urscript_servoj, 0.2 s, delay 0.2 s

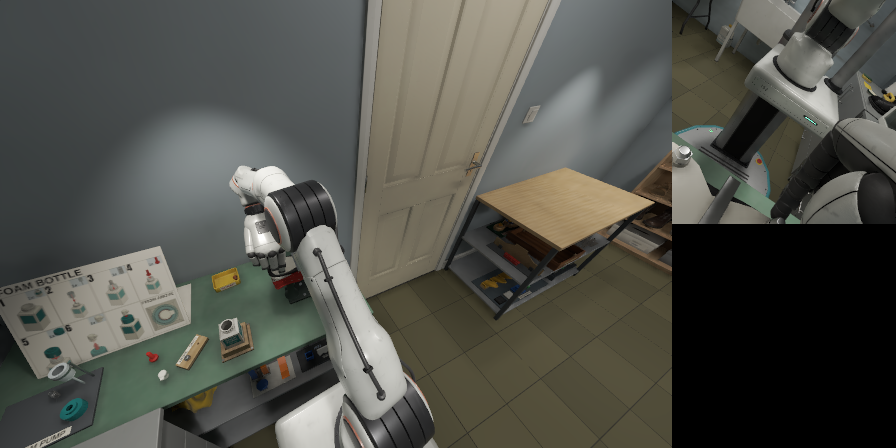R joints -5 40 74 -46 136 137, 556 44 213, -7 0 -100, -100 6 7, 3, tips 22 48 177, 23 81 178, 10 64 89, -14 61 80, -31 59 73. Torso joints 559. Base. Camera 18 116 835, 67 -36 -65, -47 -88 0
servoj([-0.0894, 0.6988, 1.2871, -0.7955, 2.3721, 2.3926])
rq_move(250)
set_thumb([0.022, 0.048, 0.177])
set_index([0.023, 0.081, 0.178])
set_middle([0.010, 0.064, 0.089])
set_ring([-0.014, 0.061, 0.080])
set_little([-0.031, 0.059, 0.073])
set_torso([0.559])
set_base([0.000, 0.000, 0.0000])

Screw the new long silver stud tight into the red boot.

servoj([-0.0897, 0.6755, 1.2722, -0.8420, 2.4378, 2.3396])
rq_move(240)
set_thumb([0.022, 0.044, 0.177])
set_index([0.022, 0.087, 0.178])
set_middle([0.009, 0.063, 0.089])
set_ring([-0.014, 0.060, 0.081])
set_little([-0.030, 0.059, 0.073])
set_base([0.000, 0.000, -0.0003])
